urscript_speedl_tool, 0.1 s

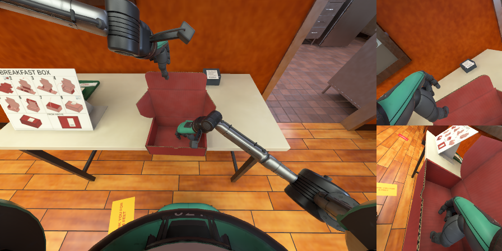R -16 530 324, 0 100 1, -88 0 48, 30, tips 14 16 124, 15 79 125, 6 43 74, -10 41 66, -21 39 59. L -71 214 415, 10 94 33, -2 33 -94, 32, tips 15 -15 124, 15 -80 126, 6 -43 74, -10 -40 66, -22 -39 59. Base. Head 0 48. Camera 1348, 0 79 62, 100 0 0

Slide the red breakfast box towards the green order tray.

speedl(in_tool([0.000, 0.000, 0.000, 0.00, 0.00, 0.00]), a=5) # right
rq_move(178) # right
set_thumb([0.000, 0.000, 0.000]) # right
set_index([0.000, 0.000, 0.000]) # right
set_middle([0.000, 0.000, 0.000]) # right
set_ring([0.000, 0.000, 0.000]) # right
set_little([0.000, 0.000, 0.000]) # right
speedl(in_tool([0.000, 0.000, 0.000, 0.00, 0.00, 0.00]), a=5) # left
rq_move(168) # left
set_thumb([0.000, 0.000, 0.000]) # left
set_index([0.000, 0.000, 0.000]) # left
set_middle([0.000, 0.000, 0.000]) # left
set_ring([0.000, 0.000, 0.000]) # left
set_little([0.000, 0.000, 0.000]) # left
set_base([0.000, 0.000, 0.00])
set_head([0.00, 0.00])
